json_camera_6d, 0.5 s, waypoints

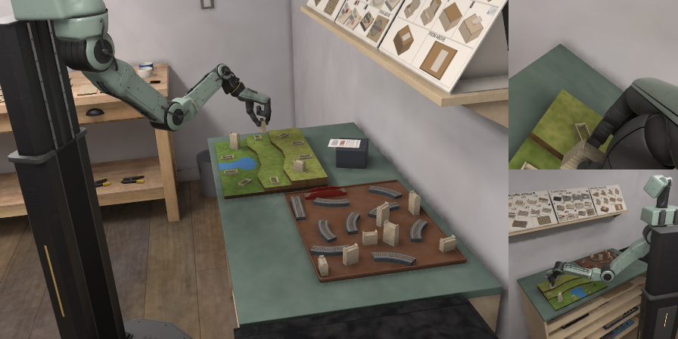R 32 -192 2250, 19 89 42, 98 -21 1, 4, tips 20 41 148, 22 73 150, 8 54 76, -14 52 67. Base. Camera 876, -6 -91 -42
{"arm": {"position": [0.032, -0.192, 2.250], "rotation": [-0.098, -0.406, 0.909, 0.977, -0.213, 0.010], "gripper": 0.004, "thumb": [0.020, 0.041, 0.148], "index": [0.022, 0.073, 0.150], "middle": [0.008, 0.054, 0.076], "ring": [-0.014, 0.052, 0.067]}, "base": [0.000, 0.000, 0.000]}

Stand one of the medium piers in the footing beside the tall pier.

{"arm": {"position": [0.010, -0.180, 2.290], "rotation": [-0.064, -0.409, 0.910, 0.981, -0.192, -0.018], "gripper": 0.000, "thumb": [0.021, 0.053, 0.145], "index": [0.023, 0.061, 0.146], "middle": [0.008, 0.054, 0.076], "ring": [-0.014, 0.052, 0.067]}, "base": [0.000, 0.000, 0.000]}
